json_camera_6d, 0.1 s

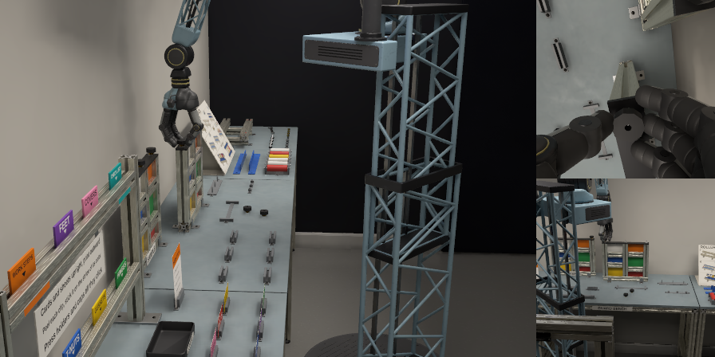R -286 -131 2253, 0 96 28, -96 -8 28, 25, tips 0 -23 175, 30 18 177, 0 26 179, -30 17 176. Base. Camera 1621, 1 -96 -28
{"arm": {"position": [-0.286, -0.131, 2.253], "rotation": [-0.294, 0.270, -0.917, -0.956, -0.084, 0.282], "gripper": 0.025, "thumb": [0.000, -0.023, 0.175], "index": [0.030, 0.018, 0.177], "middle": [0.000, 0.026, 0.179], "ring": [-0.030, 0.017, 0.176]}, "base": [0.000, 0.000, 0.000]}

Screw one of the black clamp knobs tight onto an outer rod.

{"arm": {"position": [-0.288, -0.129, 2.251], "rotation": [-0.670, 0.207, -0.713, -0.742, -0.190, 0.643], "gripper": 0.010, "thumb": [0.000, -0.016, 0.173], "index": [0.030, 0.018, 0.177], "middle": [0.000, 0.017, 0.176], "ring": [-0.030, 0.017, 0.176]}, "base": [0.000, 0.000, 0.000]}
